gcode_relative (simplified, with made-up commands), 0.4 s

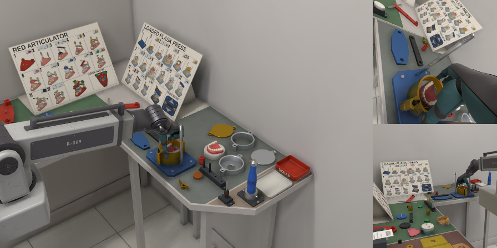R 640 59 904, 9 -10 -99, 76 64 0, 54, tips 16 -4 122, 16 97 121, 7 33 70, -8 28 65, -17 31 56. Base. Camera -122 -1188 2029, 45 68 -57, 83 -56 -1

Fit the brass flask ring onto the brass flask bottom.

G91 G1 X-0.6 Y-0.3 Z-1.0 A0.0 B0.0 C0.0 S58.8
M100 (thumb) -0.8 -29.9 -0.1
M100 (index) -0.4 24.1 -3.6
M100 (ring) 0.8 0.0 1.9
M100 (little) 0.4 0.4 -1.4
